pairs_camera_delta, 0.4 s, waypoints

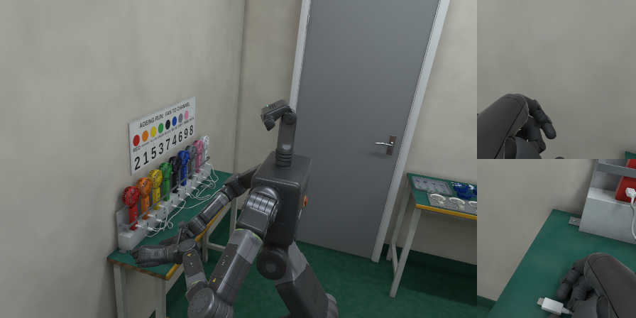R -332 456 1531, -24 97 -9, -93 -21 31, 9, tips 18 30 106, 18 64 108, 6 43 74, -10 40 66, -22 39 60. L -368 364 1316, -57 38 73, 82 21 53, 12, tips 18 -28 107, 17 -66 108, 6 -44 74, -10 -40 66, -22 -39 60. Base. Camera 1023, 7 -92 -38

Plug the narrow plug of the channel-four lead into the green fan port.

R: position x=+0 y=+2 z=+1 rotation rx=+0.1 ry=+0.1 rz=-0.1 grip=-7 thumb thumb_x=+0 thumb_y=+5 thumb_z=+1 index index_x=+1 index_y=-5 index_z=+1 middle middle_x=+0 middle_y=+0 middle_z=+0 ring ring_x=+0 ring_y=+0 ring_z=+0 little little_x=+0 little_y=+0 little_z=+0 | L: position x=+0 y=+0 z=+0 rotation rx=+0.0 ry=+0.0 rz=-0.1 thumb thumb_x=+0 thumb_y=+0 thumb_z=+0 index index_x=+0 index_y=+0 index_z=+0 middle middle_x=+0 middle_y=+0 middle_z=+0 ring ring_x=+0 ring_y=+0 ring_z=+0 little little_x=+0 little_y=+0 little_z=-1 | base forward=+0 left=+0 turn_left=+0.0
